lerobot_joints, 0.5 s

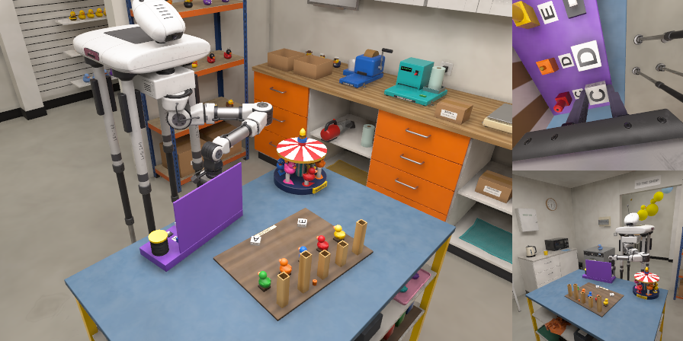R joints -54 90 95 136 -86 -87 1, 564 -81 903, 0 0 -100, -99 -12 0, 33. Torso joints 672. Base. Camera 1635 -889 1846, -61 60 -52, 70 72 0
{"j1.pos": -54.0, "j2.pos": 89.7, "j3.pos": 94.7, "j4.pos": 136.1, "j5.pos": -86.2, "j6.pos": -87.0, "j7.pos": 1.0, "grip.pos": 30, "t1.pos": 671.6, "forward.pos": 0.0, "left.pos": 0.0, "turn_left.pos": 0.0}

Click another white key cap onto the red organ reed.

{"j1.pos": -54.2, "j2.pos": 89.6, "j3.pos": 94.4, "j4.pos": 135.9, "j5.pos": -86.8, "j6.pos": -87.0, "j7.pos": 1.4, "grip.pos": 39, "t1.pos": 672.4, "forward.pos": 0.2, "left.pos": 0.2, "turn_left.pos": 0.0}
